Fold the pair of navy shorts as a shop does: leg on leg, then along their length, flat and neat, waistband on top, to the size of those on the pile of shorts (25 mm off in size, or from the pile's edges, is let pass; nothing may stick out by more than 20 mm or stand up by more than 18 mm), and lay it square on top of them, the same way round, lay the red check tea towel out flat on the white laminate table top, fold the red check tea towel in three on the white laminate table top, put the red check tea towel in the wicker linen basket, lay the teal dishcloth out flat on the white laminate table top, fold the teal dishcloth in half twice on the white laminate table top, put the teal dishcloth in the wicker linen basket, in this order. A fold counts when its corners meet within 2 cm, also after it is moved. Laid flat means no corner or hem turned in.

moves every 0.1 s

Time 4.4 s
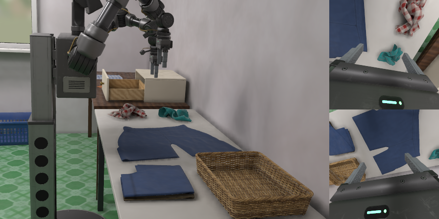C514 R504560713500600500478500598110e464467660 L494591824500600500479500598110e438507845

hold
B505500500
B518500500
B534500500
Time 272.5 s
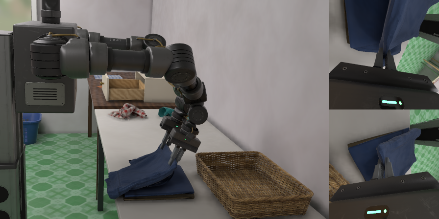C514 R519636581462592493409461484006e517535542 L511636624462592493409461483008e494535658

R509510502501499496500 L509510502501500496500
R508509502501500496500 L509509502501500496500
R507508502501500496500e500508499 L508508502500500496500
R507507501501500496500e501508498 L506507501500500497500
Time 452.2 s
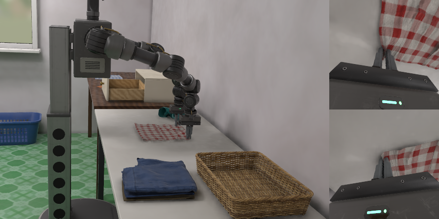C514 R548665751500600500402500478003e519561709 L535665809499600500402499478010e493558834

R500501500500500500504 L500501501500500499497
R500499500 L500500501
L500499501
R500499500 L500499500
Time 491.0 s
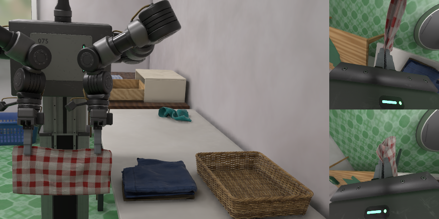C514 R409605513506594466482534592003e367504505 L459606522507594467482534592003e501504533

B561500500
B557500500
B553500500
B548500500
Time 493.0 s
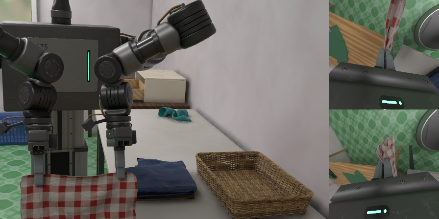C514 R435605465511594467469534588003e393504452 L483605481512594468468534589003e522504496

B500500554
L501500501 B500500560
B500500565
R501499501 B500500570
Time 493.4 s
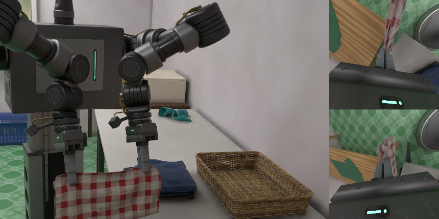C514 R455605470517594470453534581003e415504449 L499606495517594471453534581003e534504515

R501499501 B500500574
B500500577
B500500580
B500500582
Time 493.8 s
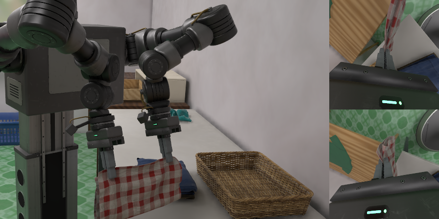C514 R475605480523594474438534570003e443504452 L513606513523594475437534570003e544504543

B500500584
L500499501 B500500586
B500500585
B500500585
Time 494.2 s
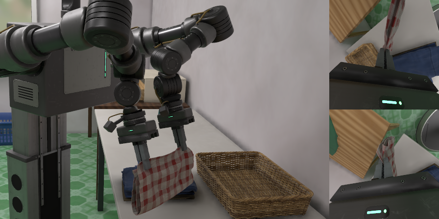C514 R500605500529594482420534550003e473504463 L527605543529594482420534549003e548504577

B500500584
B500500583
B500500580
B500500578
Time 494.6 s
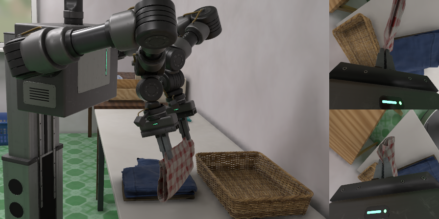C514 R515605522533594489411534529003e499504480 L531605571532594490410534529003e543504609

B500500575
B500500570
L499500499 B501500565
B501500561
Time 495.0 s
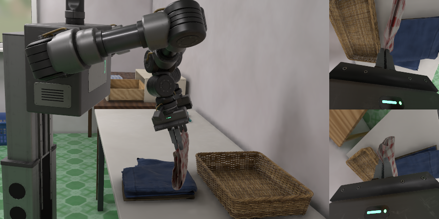C514 R524605544534594496407535510003e517504499 L529605594534594497406534509003e533504634

B500500557
B500500550
B500500545
R499500499 B500500538
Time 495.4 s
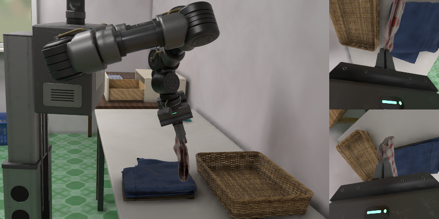C514 R527605558534594501406534497003e528504516 L525605609534594501406534497003e522504652

B500500530
B500500523
L501500498 B500500517
R500500498 B500500510
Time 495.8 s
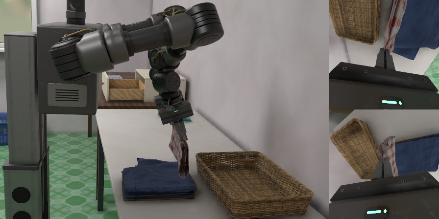C514 R528605567534594503407534490003e532504524 L522606617534594504407534489003e516504659

hold
hold
hold
hold
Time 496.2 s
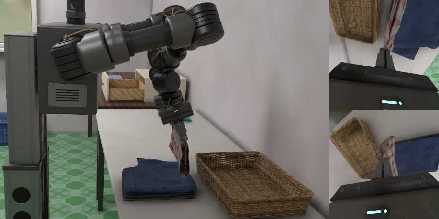C514 R528605566534594504407535489003e532504524 L522606617534594504407534489003e516504660

hold
hold
hold
hold
hold
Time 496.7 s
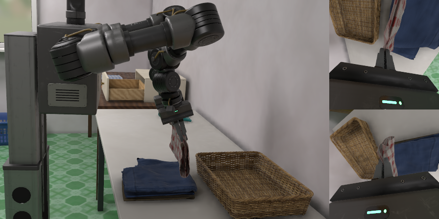C514 R528605566534594504407535489003e532504524 L522606617534594504407534489003e516504660

R504500499 L504500499
R509500499500499499500 L509500499500499499500
R514500498500499498500 L512500498500499498500
R516500498501499497500 L515499497501499497500
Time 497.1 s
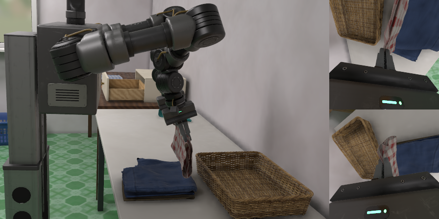C514 R531606566535593504407536489003e532505522 L525606616535594504407535488003e516505660

R518499497501499497500 L517499497501499497500
R520499496500499497500 L519499497500498497500
R522499497500499497500 L521499497500498496500
R524500498501498497500 L523500497501499496500
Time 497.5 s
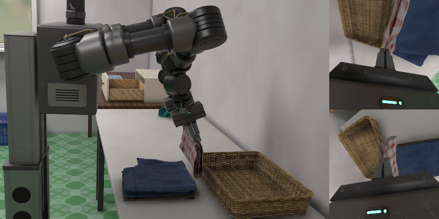C514 R540605565539592505409540488003e533506517 L533605615539592506409540487003e516506659

R526500497501498496500 L524500497501499496500
R527500496501498496500 L525499497501498496500
R529499498501498496500e501503487 L527499497501498495500
R530499499501498496500e501504487 L529499498501498495500
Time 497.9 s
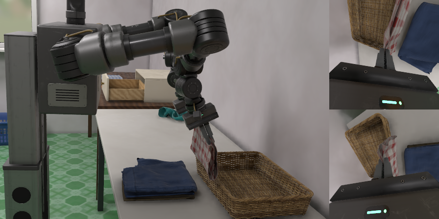C514 R551605563544590507412544485003e534509510 L544605613544589508412545485003e517508657

R531499499501498495500e501505489 L529500499500498495500
R531500500501498495500e501506489 L529500499500498495500
R531500501501498495500e501506491 L530500500501498495500
R532500501501498495500e501506492 L530499502501498494500
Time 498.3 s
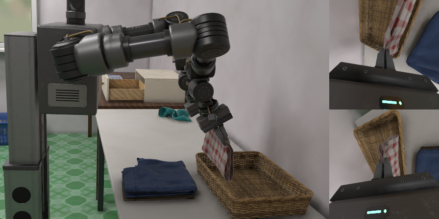C514 R567605563550586510416551483003e535511506 L559605613551586511416552483003e518510655

R532499503501498495500 L530499503501498494500
R533499505501498495500 L531499505501498494500
R533500506501498495500 L531500507501498494500e502506497
R533501507502498494500 L531502508501499494500e502507498
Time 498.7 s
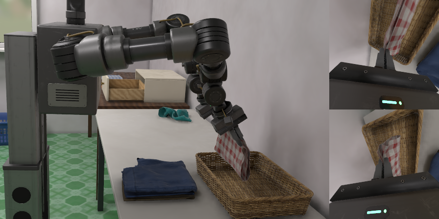C514 R579605565555583512419556482003e535514504 L570605615557581514421558481003e519513653

R533502508502499493500 L532504507501500494500e502509499
R533504508502500493500 L531506507501500494500e502511499
R533507508502500493500 L531507508502500493500
R533509508502500493500 L531509508502500493500
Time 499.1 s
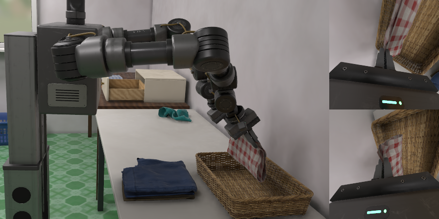C514 R594607568562577515425564482003e536520507 L584608618563576515426565482003e520517652

R531511508502500494500 L530511507501501494500e503523503
R530511507501500494500 L528512506501501494500e503525503
R527512507501500494500 L525512507501500494500e502522500
R524513507502500494500 L522512506501500494500
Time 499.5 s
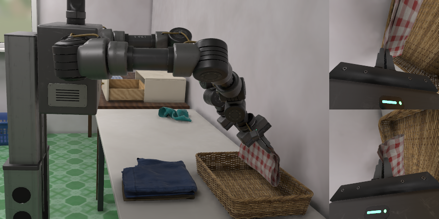C514 R608613571569570516432571484003e537528511 L598613621570569517433572484003e521527652

R522513506502500494500 L520512504501500495500e501520497
R519513505501500495500e500522506 L518512503501500496500e501524500
R516515504501500496500e499524506 L515514504501500497500
R514516504501500497500 L513516504501500497500
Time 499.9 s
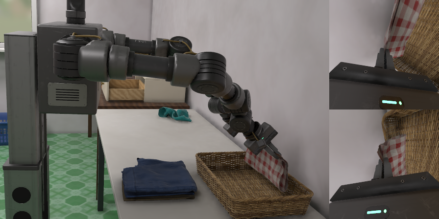C514 R615618573573566517436575485003e537537515 L604618622573566518436575485003e522536651

R513516504501500497500 L512516503500500497500
R511516503 L510515502500500497500e499519497
R509515503501500498500 L508514502e498521501
R508514502501500498500 L507513502501500498500
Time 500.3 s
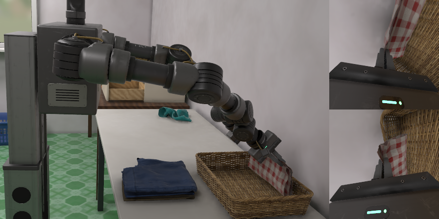C514 R621626574576563518439578486003e536545519 L609626624576563518439578485003e521544649

R506511501500500498500e497516504 L506511502
R504509501e497515502 L505508501
R502505500500500499500 L502504500500500499500
hold
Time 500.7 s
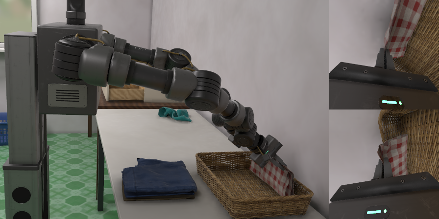C514 R623629574577562518440579486003e535551521 L611629624577562518440579486003e521548647

hold
hold
hold
hold
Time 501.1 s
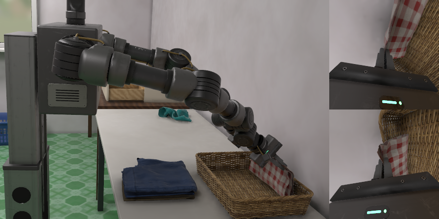C514 R623629574577562518440579486003e535551521 L611629624577561518440579486003e521548647

hold
hold
hold
hold
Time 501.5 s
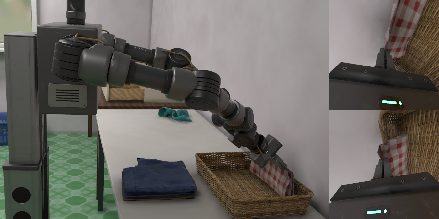C514 R623629574577562518440579486003e535551521 L611629624577562518440579486003e521548647

R498503499 L498503499
R495507499500500501500 L495507499500500501500
R493510499500500502500 L493510498499501502500
R492511498499500502500 L492511498499500502500
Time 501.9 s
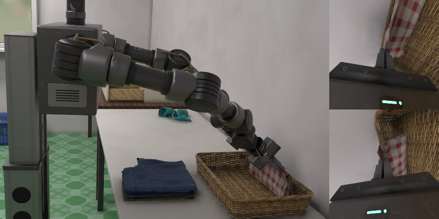C514 R621632574576563518439578486003e535552520 L609632623576563517439578485003e521549648

R491512498499500503500 L490512498499500503500
R490512497499500504500 L489512497499500504500
R488512497499500506500 L488512497499500506500
R485512497498500507500 L486512497498500508500
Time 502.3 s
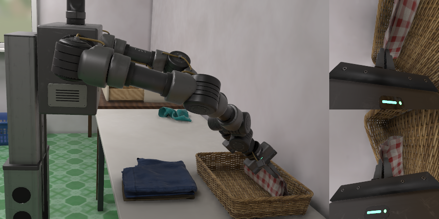C514 R616637573571568517433573484003e535554519 L604637622571569517433573484003e520551648

R485511496498500508500 L485512497498500508500
R484512496498500509500 L484512497498500508500
R484512496498500509500 L484512496498500509500
R484512496497500509500 L485512496498500509500
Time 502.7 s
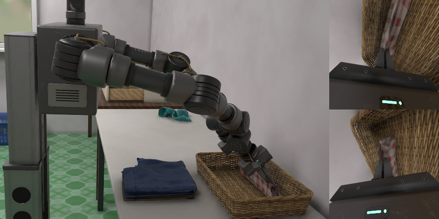C514 R609642571562577515425564482003e535554519 L598642621562577514425563482003e520552649

R485512496497500509500 L485512496498500509500
R486513497498500509500 L485512497498500509500
R487512497498500509500 L486512497498500509500
R486512497498500509500 L487512497498500509500
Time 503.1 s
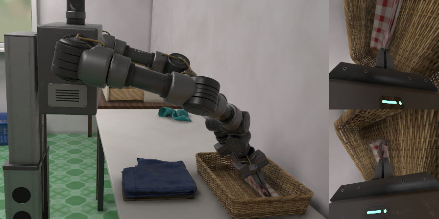C514 R603648570551585512417552480003e534555520 L592648619551585512417552481003e520553648

R487511497498501509500 L487511497498500509500
R487511497498500508500 L487511497498500509500
R488510497497500508500 L488511497498500508500
R488510497497500508500 L488510497498500507500
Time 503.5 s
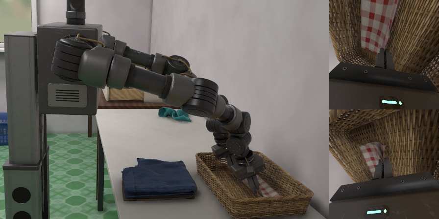C514 R598653569540591509411541479003e534557523 L586653618540591510411541480003e519555646

R489509498498500507500 L489509498498500507500
R489508498498500507500 L489508498498500507500
R490508498499500506500 L490508497498500506500
R491507497499500506500 L492507497499500506500
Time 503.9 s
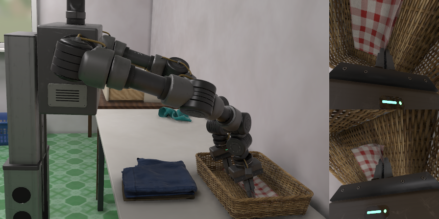C514 R594656568532594507408533478003e533559527 L582656617532594507408533479003e519557645

R493506498499500505500 L493506498499500505500
R494504498499500504500 L494504499499500504500
R496502499499500502500
L499500500
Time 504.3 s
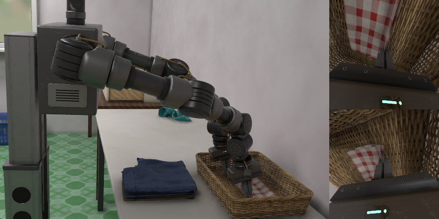C514 R592658567527596506406527478003e532560529 L580658617527596506406527478003e519558643

L499500500
R500500500
hold
hold
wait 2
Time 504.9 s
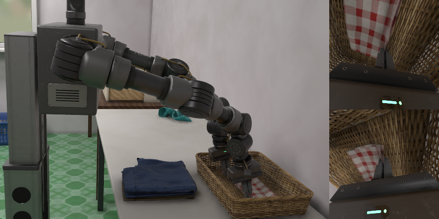C514 R592658567527596506406527478003e532560529 L580658617527596506406528478003e519558643

R498503499499500504500 L498502500499500504500
R496507497498500508500 L497505500498500508500
R494513494497501510500e481517543 L496507500498500509500
R497505498497501508510e475521546 L497505500498500508510
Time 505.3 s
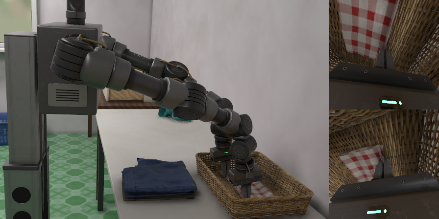C514 R590661566517598504404517478003e528564539 L579660616518598504404519478003e518560637

R499495503498500505508e483513529 L496502500499500506508
R497495503499500503512e495502509 L494501499500500504516
R496499499499500503500 L494501498500500504500
R494500498499500504509 L495500498499500505508
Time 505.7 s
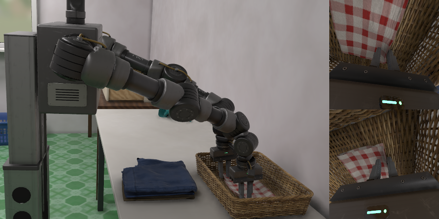C514 R589660567510599502403510477022e524567547 L577660616510599502403510478023e517562630

R494499498499500504500 L494499498499500505500
R492499498499500504500 L493498498499500504500
R490499498499500505500 L492499498499500504500
R489499498499500505500 L491499499499499504500
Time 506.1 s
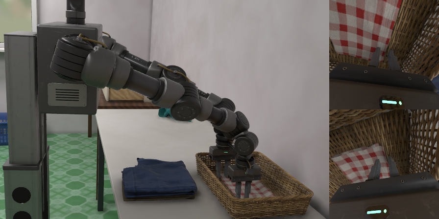C514 R585660566503600501403503477023e524566547 L574660615503600501403503477023e516564626

R490500497499500504500 L489500498499499504500
R491500497 L489500498499500503500
R491500498 L488501498
R490499498500500501503e505495492 L490498498500500500503
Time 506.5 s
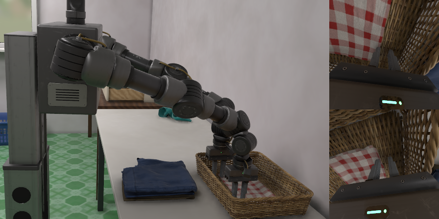C514 R581660565501600500403501477023e526563545 L569660615500600500403500477023e517562631

R489497496 L491495497e504497520
R491491497499500501507 L492490497500500500507
R495483499 L494484498
R497478500500500500505 L497478499500500500505
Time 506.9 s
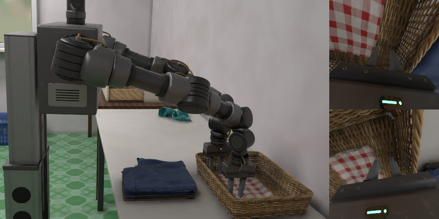C514 R578656564500600500403500477030e530558538 L567656614501600500403501477030e519559640

R498473500 L498474501
R498472499500500500505 L499472500500500501505
R499473499 L499473500
R499477500 L499477499
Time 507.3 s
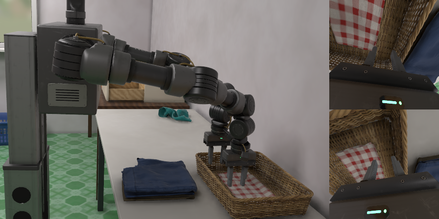C514 R578645564501600500403500477040e534549530 L566645614500600500403500477040e520551645

R499486500 L499487500
L499495500500500500500
hold
R501500500 L500500500
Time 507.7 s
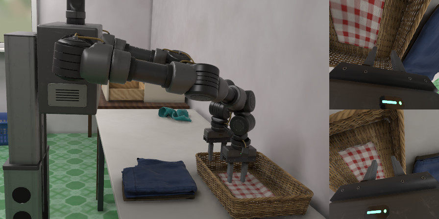C514 R577641564500600500403500477040e535547528 L566641614500600500403500477040e521549647

hold
R500498500 L500497500
R499488500 L500484500e502486503
R499477500 L500470500e503472507
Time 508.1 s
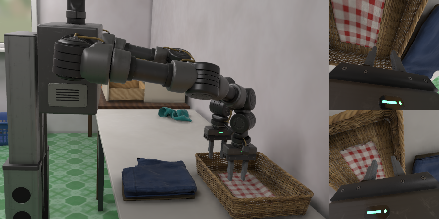C514 R578638564500600500403500477040e535545528 L566637614500600500403500477040e521547647

R500470500 L500461500e503462507
R499469500 L499462499e503462505
R500469500 L500467500499498499500e500470508
R500472500500499500503 L499475500498495498505
